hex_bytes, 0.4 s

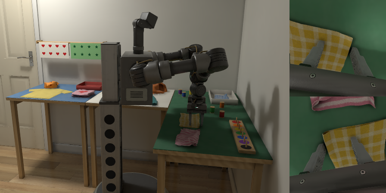R 309 556 1525, 0 100 0, -98 0 18, 55. L 341 556 1704, 0 100 0, 98 0 -19, 56. Base. Camera 1332, 0 25 97, 100 -1 0

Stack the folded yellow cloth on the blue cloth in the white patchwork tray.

7FE80481F80080080080080080181E8008008007CC800800800
